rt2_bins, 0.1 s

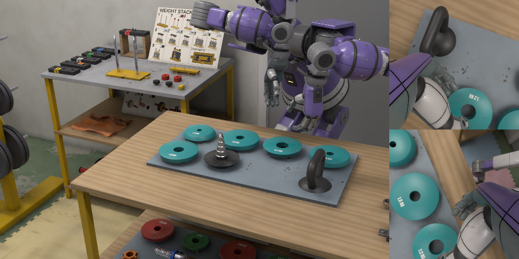R 331 152 174, 49 50 -72, -36 -63 -69, 69, tips 15 5 124, 21 88 125, 4 89 125, -12 89 122. L 402 293 167, -8 -70 -71, -25 -68 69, 46, tips 15 -16 124, 21 -77 125, 4 -77 125, -12 -78 122. Base. Camera 1576 1154 831, -60 -68 -43, -74 68 -4

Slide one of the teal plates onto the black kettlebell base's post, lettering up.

0 132 130 120 128 128 128 121 128 128 128 128 129 128 128 129 128 128 128 128 130 127 119 128 128 128 132 128 128 128 128 128 128 128 128 128 128 128 128 128 128 128
